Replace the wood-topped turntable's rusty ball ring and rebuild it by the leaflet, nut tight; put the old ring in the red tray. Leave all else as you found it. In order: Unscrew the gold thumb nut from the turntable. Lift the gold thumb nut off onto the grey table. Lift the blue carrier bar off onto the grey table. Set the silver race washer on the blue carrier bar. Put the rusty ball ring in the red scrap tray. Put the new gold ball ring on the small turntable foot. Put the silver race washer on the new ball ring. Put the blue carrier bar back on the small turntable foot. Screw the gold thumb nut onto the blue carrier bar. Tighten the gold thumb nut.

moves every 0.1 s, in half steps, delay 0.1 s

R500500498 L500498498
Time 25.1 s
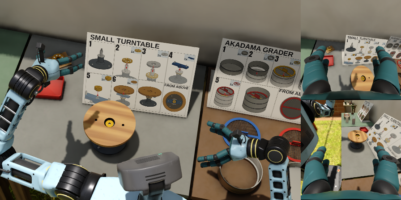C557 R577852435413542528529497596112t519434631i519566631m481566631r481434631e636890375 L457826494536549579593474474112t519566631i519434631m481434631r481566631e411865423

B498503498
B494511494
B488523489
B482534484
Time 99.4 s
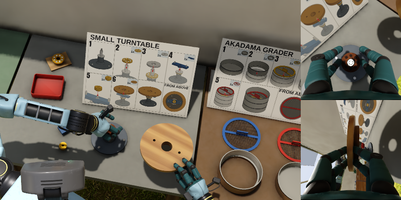C557 R560897436445489583494599509005t518489631i519510630m481510630r481489631e549908326 L499907479552578536557500418037t519527631i519474631m481470632r481530632e395855465

L498448498
L498440498m500513497r500487497
L498438500m500513497r500486497
L496440502m500514497
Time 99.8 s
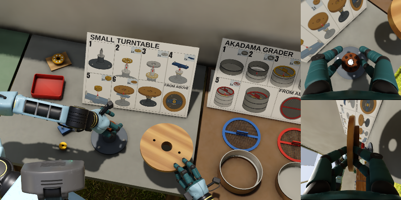C557 R560897436445489583494599509005t518489631i519510630m481510630r481489631e549908326 L499899479552578536557500418037t519527631i519474631m481470632r481530632e395853466

L481446515500496500500m500514496r500485496
L459458533500492500500m500515496
L433478555502486498500m500516496r500484496
L412496573502482498500r500484496
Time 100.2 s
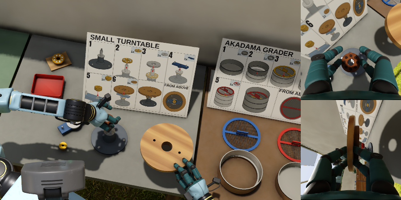C557 R560897436445489583494599509005t518489631i519510630m481510630r481489631e549908326 L496891482551578537559500419037t519527631i519474631m481470631r481530632e393849465

L399510584502478498500m500517496r500483496
L395514588502476498500r500483495
L393516588502476498500m500518495r500482495
L393516590502476498500
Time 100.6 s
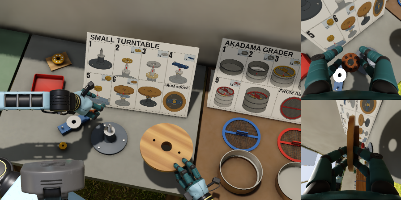C557 R560897436445489583494599509005t518489631i519510630m481510630r481489631e549908326 L481893495547577543568500427037t519527631i519474631m481470631r481529631e381850459

L393516590502476500500m500519495r500481495
L393518590502476500500m500520495
L393516590504476498500
L393516590504476498500m500521494r500480494
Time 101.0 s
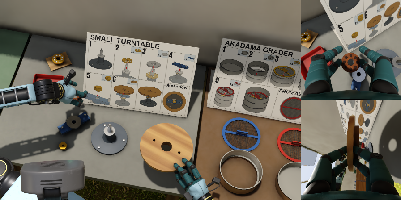C557 R560897436445489583494599509005t518489631i519510630m481510630r481489631e549908326 L466895508543576549576500435037t519527631i519474631m481470631r481529631e371850452

L391516588504476498500
L393518588502476500500m500522494r500479494
L397528584502476500500
L405538579502478500500m500523494r500478494
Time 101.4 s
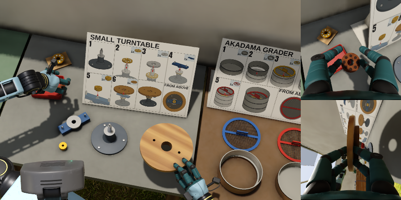C557 R560897436445489583494599509005t518489631i519510630m481510630r481489631e549908326 L446899524536575556584500446037t519527631i519474631m481470631r481529631e366850447

L429552557502484500500m500523493
L455558535502490500500m500524493r500477493
L479546514
Lm500525493r500476493
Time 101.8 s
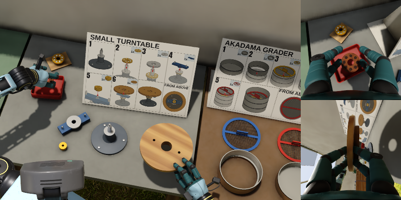C557 R560897437445490583494599509005t518489631i519510630m481510630r481489631e549908326 L435907533531575559588500453037t519527631i519474631m481470631r481529631e366851446

hold
Lm500526492
Lr500475493
Lm500527492r500475492
Lr500474492
Lm500528491
Lr500473492
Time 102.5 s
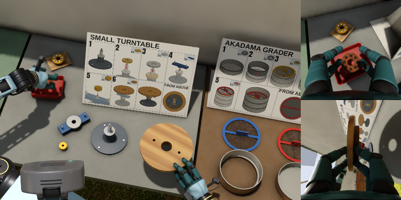C557 R560897437445489583494599509005t518489631i519510630m481510630r481489631e549908326 L435909533531574559589500454037t519527631i519474631m481471631r481529631e366852447

L500496496m500529491
Lr500472491
Lm500529490
L500496498m500530490r500471491
Lr500471490
Lr500470490
Lm500531489
L502512498r500469490
L506538496r500469489
L508558497m500532489r500468489
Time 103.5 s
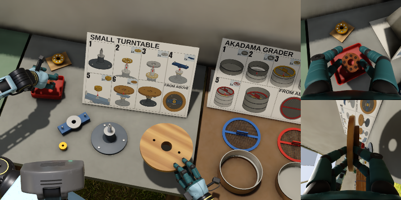C557 R560897437445489583494599509005t518489631i519510630m481510630r481489631e549908326 L435909533531574559589500454037t519527631i519474631m481471631r481529631e366852447

L506564496
L504552496m500533488
L500532496r500467488
Lt500510500i500489500m500523492r500477492
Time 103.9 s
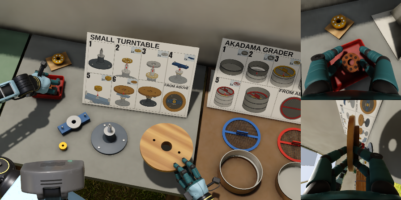C557 R560897437445490583494599508005t518489631i519510630m481510630r481489631e549908326 L436918534531575559589500454037t519527631i519474631m481471631r481529631e368854448

Lm500521493r500478493
Lm500520493r500480493
Lm500519494r500481494
Lm500517494r500482494
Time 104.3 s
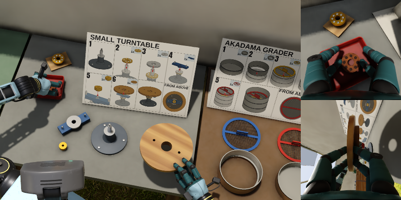C557 R560897436445489583494599509005t518489631i519510630m481510630r481489631e549908326 L436920533531574559589500454056t519536631i519464631m481471631r481529631e369854449

Lm500516495r500484495
Rt501531481i499459468m499457465 Lm500515496r500485496
Lm500514496r500486496
Lm500512497r500488497
Lm500511497r500489497
Lm500510498r500490498
Lm500508498r500492498
Lm500507499r500493499
Lm500506499r500494499
Lm500505499r500495499
Lm500503500r500497500
Lm500502500r500498500
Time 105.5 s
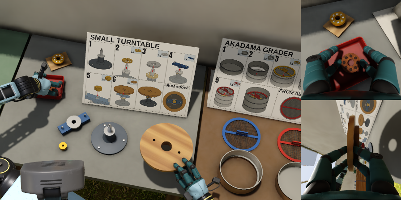C557 R560897437445489583494599509005t519489631i519510630m481510630r481489631e549908326 L436920533531574559589500454058t519537631i519463631m481470630r481530630e369854449

Lm500501500r500499500
Lm500501500r500500501
Lm500499500r500501500
Lm500498500r500502500
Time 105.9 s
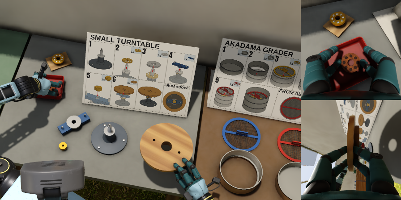C557 R560897437445489583494599509005t519489631i519510630m481510630r481489631e549908326 L436920533531574559589500454058t519537631i519463631m481469631r481531631e369854449

Lm500496501r500503500
Lm500495501r500504500
Lr500504500
Lm500497500
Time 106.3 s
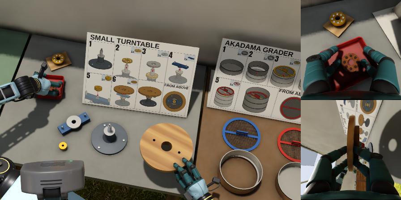C557 R560897436445489583494599509005t519489631i519510630m481510630r481489631e549908326 L436920533531574559589500454058t519537631i519463631m481467631r481534631e369854449

L498482498t500504500i500496500m500494500r500506500
L498452498
L498416504
L495384512500498500500
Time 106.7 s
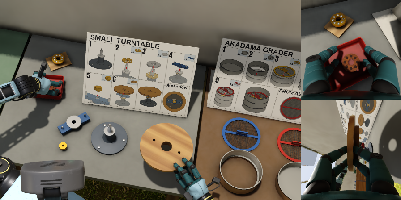C557 R560897437445489583494599509005t519489631i519510630m481510630r481489631e549908326 L436918533531574559589500454063t519540631i519461631m481460631r481539631e368854448

L499380536498492500500
L510398573498482500500
L522426608496474502500
L530448631496468502500e612504583
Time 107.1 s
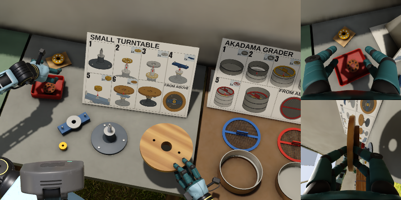C557 R560897436445489583494599509005t519489631i519510630m481510630r481489631e549908326 L436903537529575560590500456065t519540631i519459631m481459631r481541631e369852449

L532478633496468502500e630504583
L530514627496468502500e643510572
L524548600498474502500e630516554
L515572563500482502500e598526534
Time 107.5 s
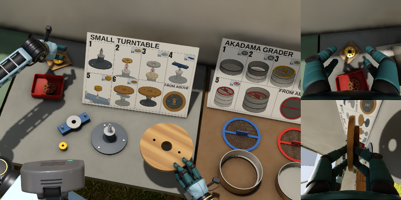C557 R560897437445490583494599508005t519489631i519510630m481510630r481489631e549908326 L440896560519577561596499472065t519541631i519459631m481459631r481541631e387853462

L508566531
L501544510
hold
hold
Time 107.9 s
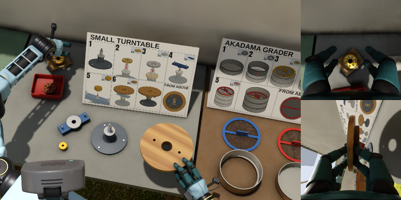C557 R560897437445490583494599508005t519489631i519510630m481510630r481489631e549908326 L442906568513578561598499479065t519541631i519459631m481459631r481541631e399856466

hold
hold
hold
hold
